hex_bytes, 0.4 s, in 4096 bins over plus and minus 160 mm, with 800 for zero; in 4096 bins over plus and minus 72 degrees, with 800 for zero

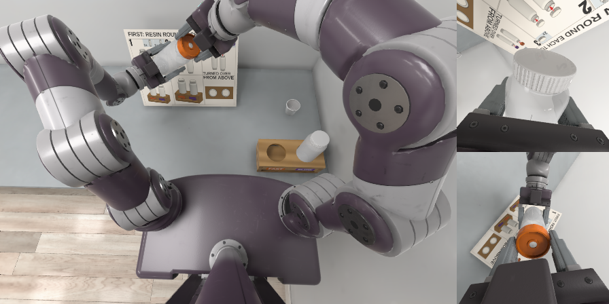R -93 363 433, -64 69 34, -61 -72 33, 55. L -175 490 529, 73 8 68, -45 -70 56, 70. Base. Head 2 68. Camera 776, 0 93 38, 100 0 0

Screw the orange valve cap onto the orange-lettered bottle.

72B7DA9587FF7EC74784C8048018038008017FB596800800800800800
